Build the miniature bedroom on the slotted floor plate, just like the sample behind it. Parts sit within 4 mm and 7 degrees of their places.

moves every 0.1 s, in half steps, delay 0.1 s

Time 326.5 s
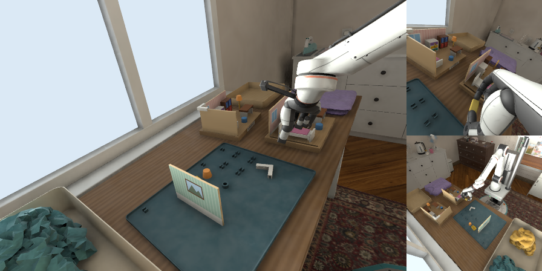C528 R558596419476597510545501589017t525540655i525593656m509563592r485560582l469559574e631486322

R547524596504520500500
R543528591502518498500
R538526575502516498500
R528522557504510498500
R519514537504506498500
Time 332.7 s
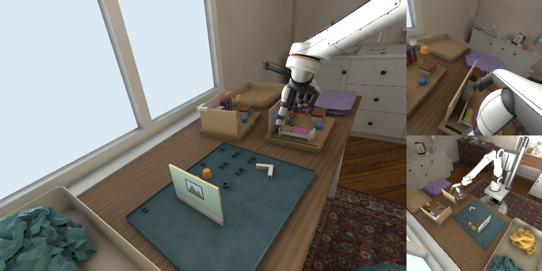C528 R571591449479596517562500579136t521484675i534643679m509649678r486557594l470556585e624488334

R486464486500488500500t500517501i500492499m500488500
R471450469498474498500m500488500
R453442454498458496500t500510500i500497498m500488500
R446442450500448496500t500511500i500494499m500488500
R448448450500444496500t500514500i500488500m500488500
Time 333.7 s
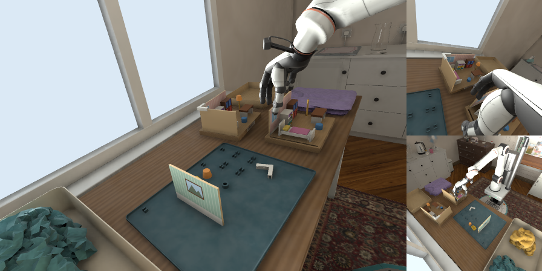C528 R548568427482598500489498599069t521523677i533614678m509612678r486557594l470556585e635485319

R446496450500442498500t500509500i500488500m500488500
R448500452500444498500t500509500i500488500m500488500
R448500452502444498500t500510500i500488500m500488500
R447502454502444500500t500510500i500488500m500488500
R450504452500444500500t500511500i500494500m500495500
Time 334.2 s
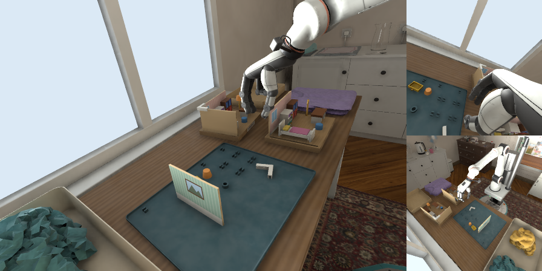C528 R534567413488599494440497580035t521537677i533594678m509592678r486557594l470556585e635485319

R448504452502444500500t500504500i500494500m500496500
R448502450502442500500t500504500
R450502452502444500500t500502499i500498499m500498499
R450502452502444502500t500507498i500497499m500497499r500500497l500500497
R448504450500444502500t500501500i500499500m500499500r499500500l500499500
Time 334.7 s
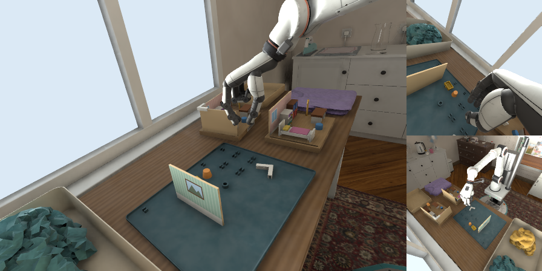C528 R520567400495600494407497537019t522546676i533586678m509586678r486557594l470556584e629486324

R448504450500444502500t500503500i500498500m500498500r500500499l500500499
R446504446502444502500t500503499m500498499r500500496l501501497
R446506446502446502500t500499500i500501500m500501500r500500501l500500501
R444508446502444502500
R440512442502442504500
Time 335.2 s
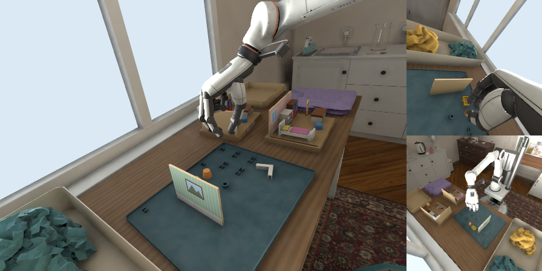C528 R506567385498600495401497485015t522549676i533585678m509585677r486557592l470555583e619489332

R438518440500444504500t500499501
R438522438500444504500
R438526438500448504500
R438526438500452504500
R452524450500464502500
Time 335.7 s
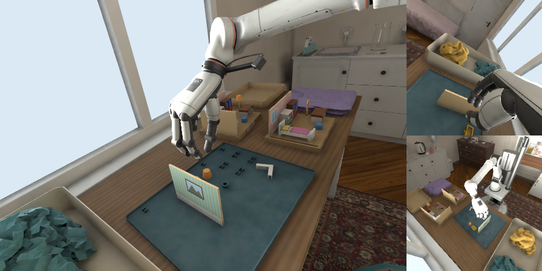C528 R488572369497600497422496437018t521547677i533586678m509586678r486557594l469555585e601498340

R465518463498476502500
R483510483498488502500
R496504496
R504500500
hold
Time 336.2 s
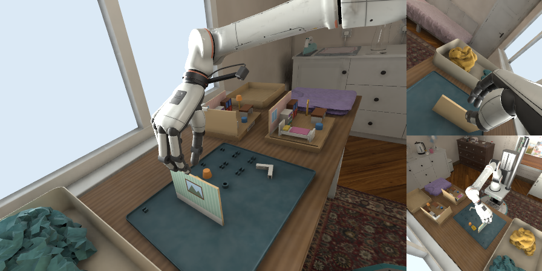C528 R481575362497600496434495425018t521547677i533586678m509586678r486557594l469555585e591504342

hold
hold
R504500502
hold
hold
hold
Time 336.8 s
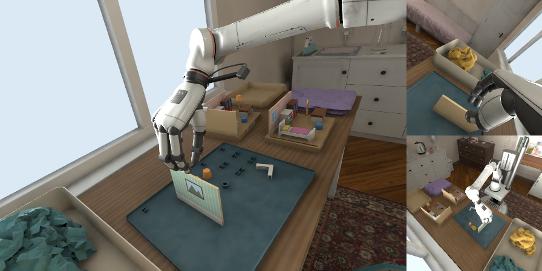C528 R482575363497600496433495426018t521547677i533586678m509586678r486557594l469555585e591504342

R504518500
R504536500
R502546500
R502546500
R502538500
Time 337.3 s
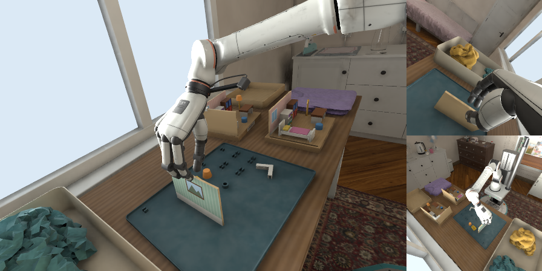C528 R482582363497600496433495426018t521547677i533586678m509586678r486557594l469555585e591505343

R504528498
hold
R502504500
hold
hold
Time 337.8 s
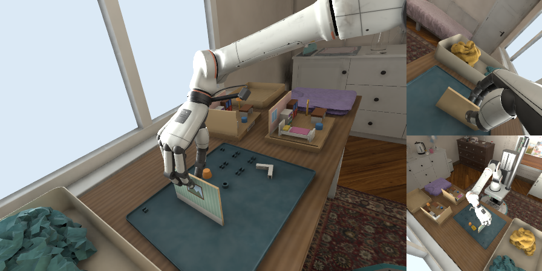C528 R482587362497600496433495426018t521547677i533586678m509586678r486557594l469555585e590506343

Rt500504500i500498500m500498500
Rt500506500i500496500m500496500
Rt500506500i500496500m500496500
Rt500505500i500496500m500496500
Rt500505500i500496500m500496500
Rt500505500i500495500m500495500
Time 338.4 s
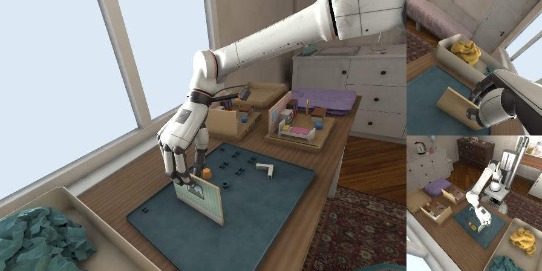C528 R482587363497600496433495426007t522553677i533581678m509581678r486557594l469555585e590506343

Rt500500499i500498500m501500500
Rt500507498i499498499m500498499r500500499l501500499
Rt501514495i499495498m499495497r500500496l501501496
Rt502519493i499493497m499492496
Rt502517494r500500496l501501496
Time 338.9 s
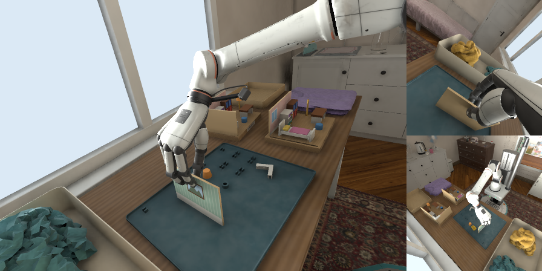C528 R482587363497600496433495426002t521556677i533579678m509579678r486557592l470556583e590506343

Ri498491497r500500496l501501496
Rr500501496
Rr500501496l500501497
Ri498492497r500501496l500501497
R504496500
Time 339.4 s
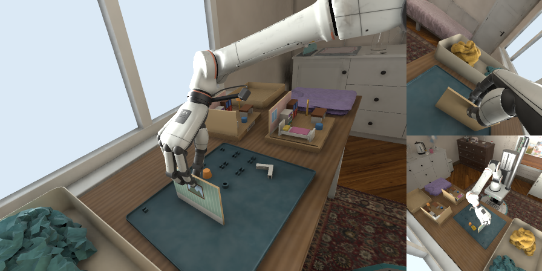C528 R482587363497600496433495426001t522557676i534579678m509579678r486557585l470557577e590506343

R502478500t502517494r499501497l500501497
R502454500
R502428500r499502498l500501498
R502408500
R502394500
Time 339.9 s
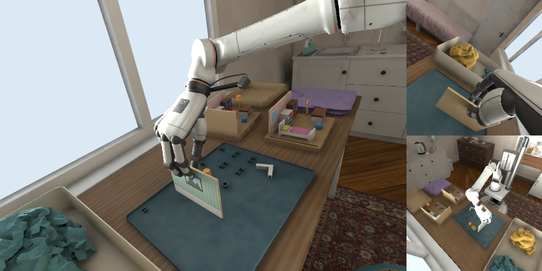C528 R482578363497600496433495426001t522557676i533579678m509579678r486559581l469559573e591504343

R508396502500506500500r500502499
R522404515500524500500
R539416527500544500500
R557442540500554500500
R567472546500556500500
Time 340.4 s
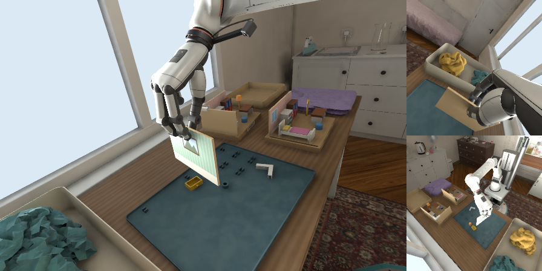C528 R486551366496600497421495439001t522557676i533579678m509579678r486561580l469559572e599498339

R568490548500556500500
R565498546502554500500
R563502544502554498500
R561502542502556498500
R559500540502556498500
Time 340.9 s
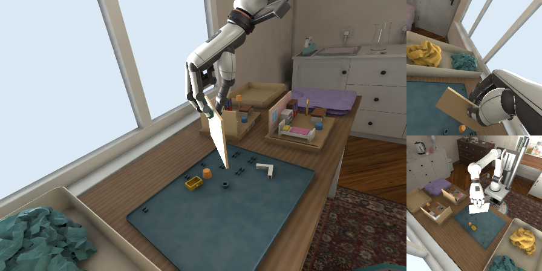C528 R503547379495600498401495487001t522557676i533579678m509579678r486561580l469559572e621488328

R557500540502556498500
R557502540504556498500
R555502538504554498500
R553502538502556498500
R551502538502554498500
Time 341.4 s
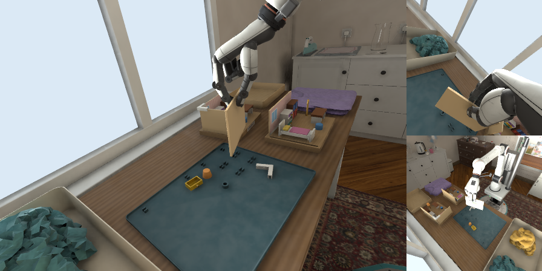C528 R518547390495600501408495540001t522557676i533579678m509579678r486561580l469559572e635485318

R551502538504554498500
R553502538502556496500
R551502538502556496500
R551502538502554496500
R553500540502556496500
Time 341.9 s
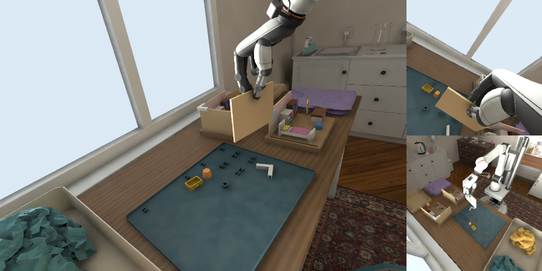C528 R532547401496600503441495581001t522557676i533579678m509579678r486561580l469559572e640485313

R553502540502556496500
R555502542502556496500
R555502542502556494500
R559502544500556494500
R559504546500556496500
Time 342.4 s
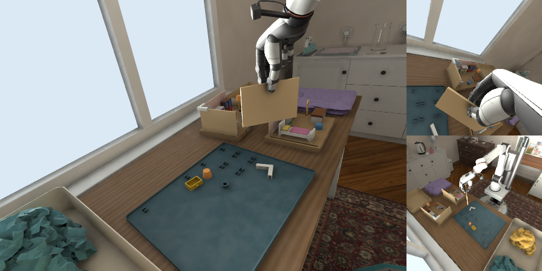C528 R546546412498600505490495599001t522557676i533579678m509579677r486561580l469559572e639485315

R562504548500556496500
R564510550500556496500
R566524552500556496500
R564542550500554496500
R545572533500542496500
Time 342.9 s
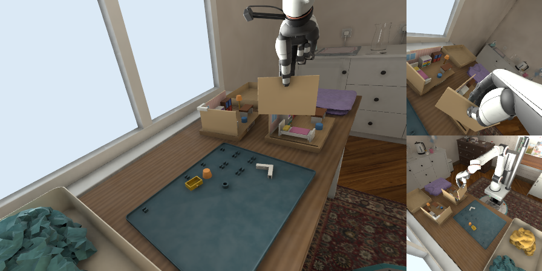C528 R563548426500600505542496591001t522557676i533579678m509579677r486561580l469559572e631486322

R523598517500528496500
R510606504t502516495i499491497
R504600500
R502578498500500498500
R500556498
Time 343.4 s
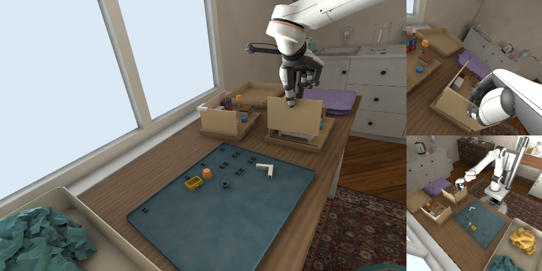C528 R570572431502600504561495579001t522557677i534578678m509579678r486561580l469559572e624487329

R502528498500500500500
R502510498
hold
hold
hold
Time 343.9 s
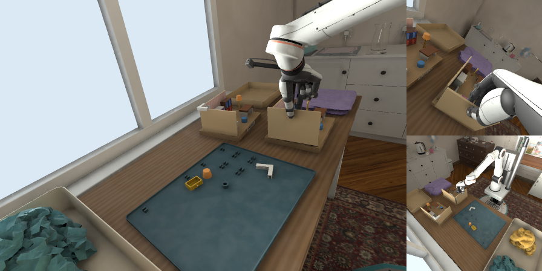C528 R570579431503600504561495579001t522557677i534578678m509579678r486561580l469559572e623488331

hold
hold
R500500498
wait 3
R504502502
R506502506500502498500
R506502508
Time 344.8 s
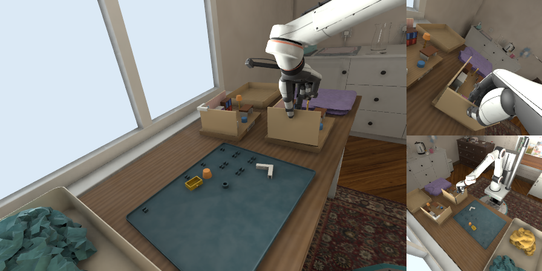C528 R570579431503600504561495579001t522557677i534578678m509579678r486561580l469559572e623488331

R504502508498502498500
R506502508
R506502508
R506502506500502498500
R504502506
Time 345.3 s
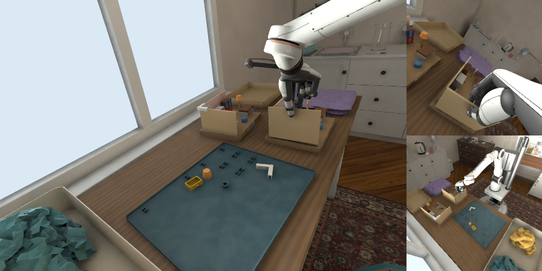C528 R571580433505600503562495578001t522557677i534578678m509579678r486561580l469559572e621489333

hold
hold
R502500498
hold
hold
R502502498
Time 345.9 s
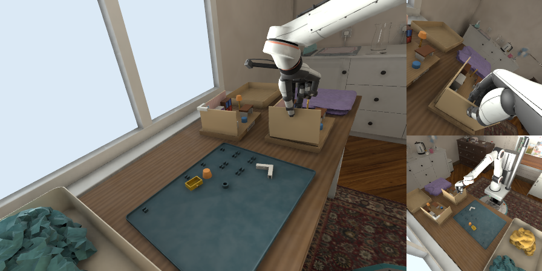C528 R571580434506600503563494578001t522557677i534578678m509579678r486561580l469559572e620489333

R502504498
hold
R502504500
R502506500
R502506500
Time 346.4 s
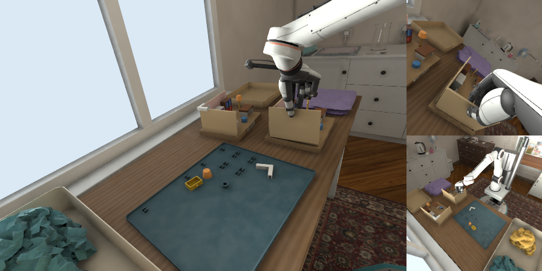C528 R571580434506600503563494578001t522557677i534578678m509579678r486561580l469559572e620489333

R500506500
R498506502
R496504502t503516494i497491496m499492496
R498502502
R502502500502500500500
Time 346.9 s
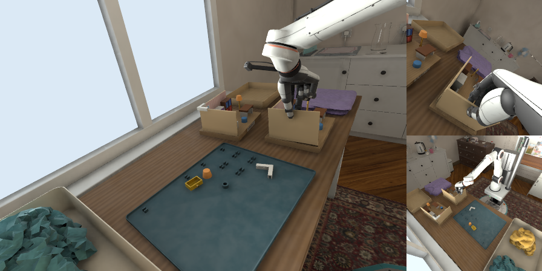C528 R571582435506600503563494578001t522557676i533578678m509579677r486561580l469559572e620489334

R504504496502500502500
R506506494504500504500
R506506496504500504500
R506504496
R504500496
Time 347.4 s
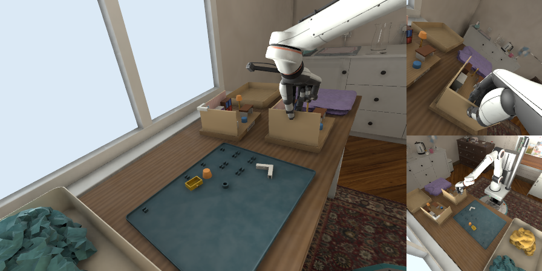C528 R571583434504600505563494578001t521556676i533578678m508579677r486561580l469559572e621489333

hold
R502502498
hold
hold
R502508500
R502514500
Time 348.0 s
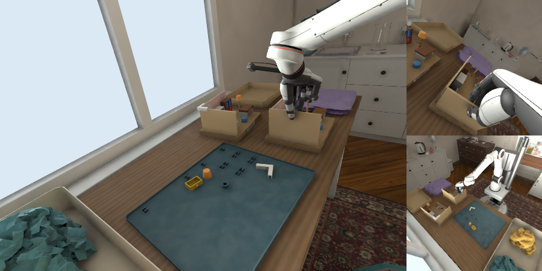C528 R572583434503600505563494578001t521556676i533578677m508579677r486561580l469559572e621489332

R502516498
R502512498
hold
R500502500
hold
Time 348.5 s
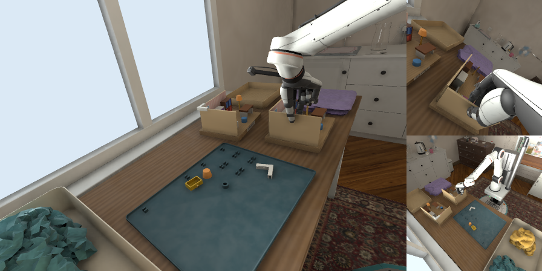C528 R572586434504600505563494578001t521556676i533578677m508579677r486561580l469559572e621489333

hold
Rt502512497i499493498m500494498
Rt501504499i500498499m500498499
Rt500499500i500501500m500501500
Ri500501500
Rt500499500i500502500m500502500
Rt500498500i500502500m500502500
Rt500493500i500506500m500506500r500499502l500499502
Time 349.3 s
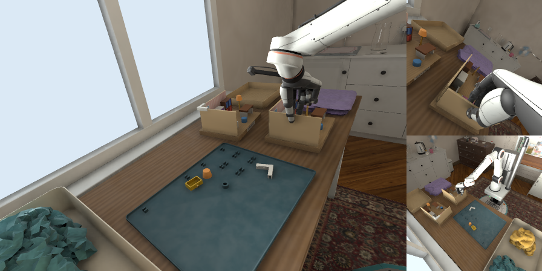C528 R572586434504600505563494578006t521554677i533581678m509581678r486561580l469559572e621489333

Rt500488500i500511500m500511500r500500505
Rt500485500i500515500m500515500r500499506l501497507
Rt500489500i500510500m500510500r500499504l501499504
Rr500496506l502497505
Rr500497505l501498504
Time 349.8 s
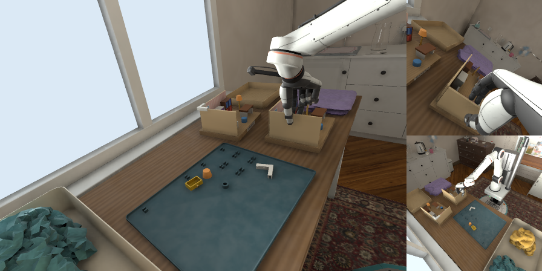C528 R572586434504600505563494578038t521538677i533596678m509597678r486559586l469557578e621489333

Rr500498505l501498504
Rr500500503
Rr500500503l500501502
hold
R502498500l500501501
R502480498
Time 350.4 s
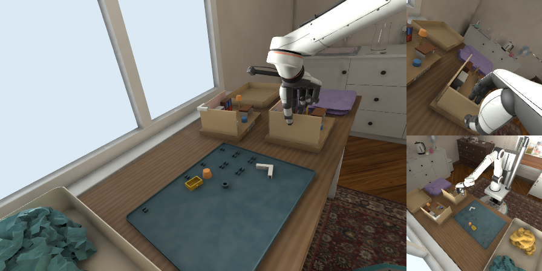C528 R572586434504600505563494578039t521536677i533596678m509597678r486557594l470555584e621489333

R498460498
R478450489500496500500
R455458481500490500500
R429486472500484502500
R411516465498478502500
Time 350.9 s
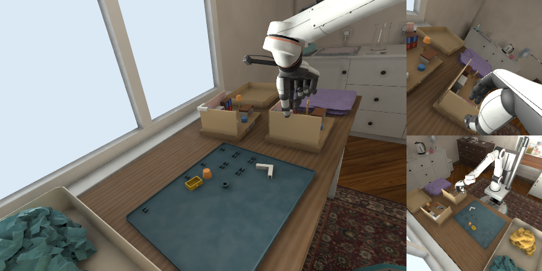C528 R566576432503600505560494580039t521536677i533596678m509597678r486557594l470555584e622488331

R405532463498474500500
R405536463498472502500
R403536463496470504500
R403536461496470502500
R405536461498470502500
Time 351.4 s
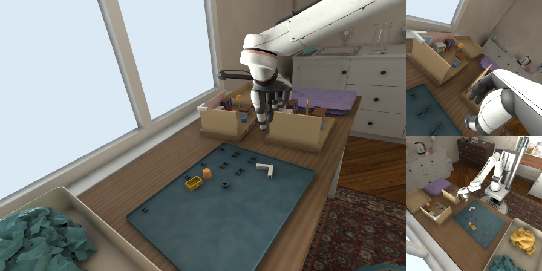C528 R540582422502600504539496592039t521536677i533596678m509597678r486557594l470555584e613491332

R403538461498466504500
R405536463498468504500
R403536463496468504500
R405536463496470504500
R405536463498472504500
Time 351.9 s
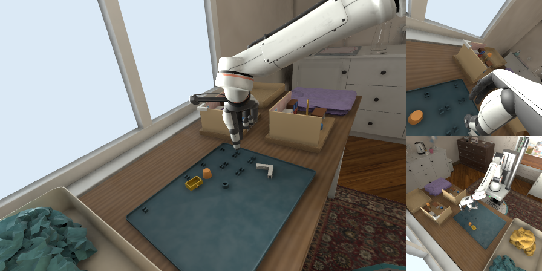C528 R514592411502600502511498599039t521536677i533596678m509597678r486557594l470555584e602495333

R407534465498476504500
R419530469498480502500
R435524476498484502500
R455518483500490504500
R476510491
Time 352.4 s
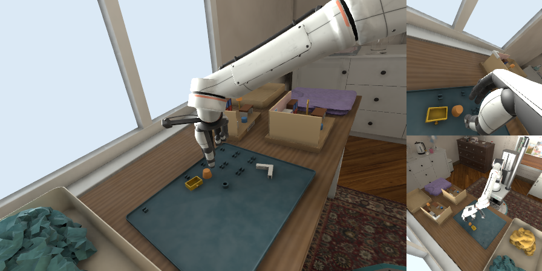C528 R490600401502600500490500599039t521536677i533596678m509597678r486557594l470555584e589503334

hold
hold
hold
hold
hold
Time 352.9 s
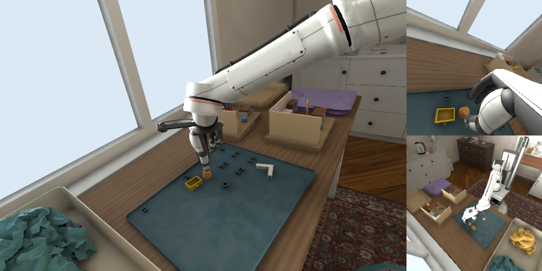C528 R487601400500600500488500599039t521536677i533596678m509597678r486557594l470555584e588504334

hold
R504502502
hold
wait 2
R502516500
R502532500
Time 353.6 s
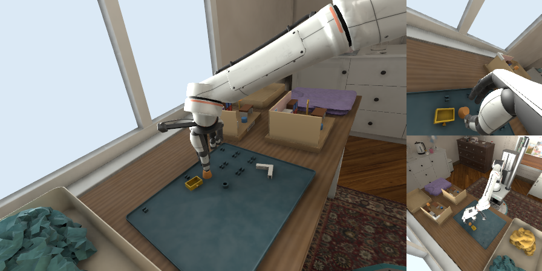C528 R487601401500600500488500599039t521536677i533596678m509597678r486557594l470555584e588504334

R502544500
R502542500
R502534498
R502524498
R502512500
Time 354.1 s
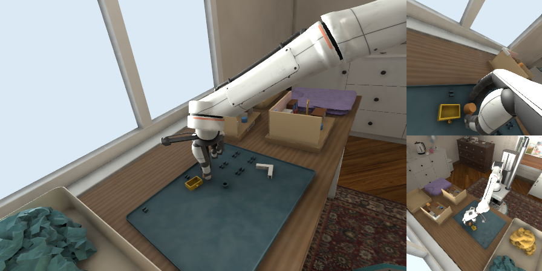C528 R487611400500600500488500599039t521536677i533596678m509597678r486557594l470555584e585506335

hold
R502502500
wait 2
Rt501499500
Rt501505500i500496500m500496500
hold
Rt501505500i500496500m500496500
Rt500506500i500496500m500496500
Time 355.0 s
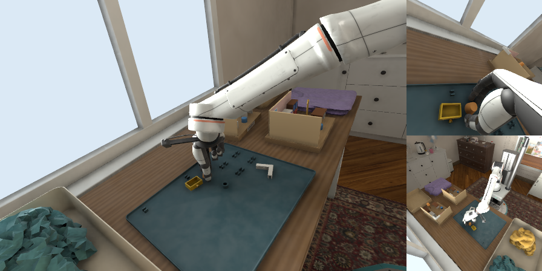C528 R487612400500600500488500599034t521539677i533593678m509594678r486557594l470555584e584507335

Ri500496500m500496500
Rt500507499i500496500m500495500
Rt500507499i500496500m500495500
Ri500496500m500495500
Rt500501500i500496500m500501500
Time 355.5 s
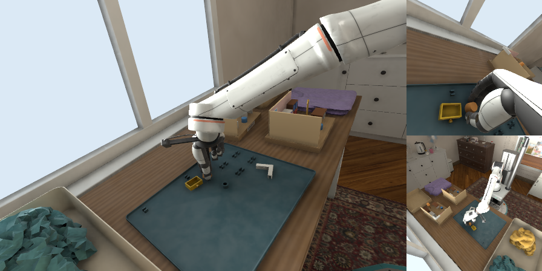C528 R487612400500600500488500599023t521544677i533588678m509588678r486557594l470555584e584507335

Rt501504499i500499500m500499499r500501499
Rt501509497i500499499m500497498r500501497l501501498
Rt501512497i499497499m500495498r500500496l501501496
Ri499496498m500495498r500500496
Rt500509498r500500496l501501496
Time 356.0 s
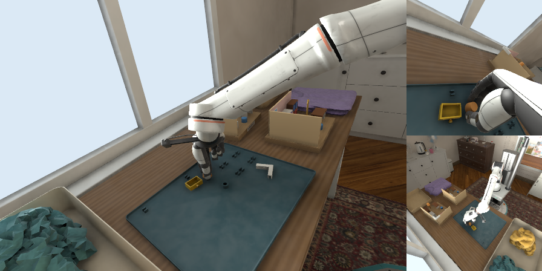C528 R487612400500600500488500599021t521545676i534587678m509588678r486557591l470556582e584507335

Rr500500496l501501497
Rr500501496l500501497
Rt500506498i500498500m500496499r500501496l500501497
R504490502r500501496l500501497
R510470504r499501496l500501497
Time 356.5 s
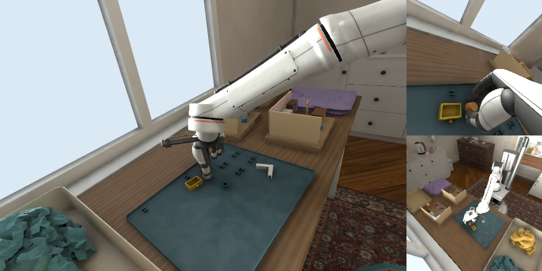C528 R487612400500600500488500599021t521545677i533587678m509587678r486558585l470558576e584507335

R520448513l500501497
R533432523500502500500r499502498
R545422531498504500500
R551414534498504500500
R553414534500504500500t500508498i499497499r500501499
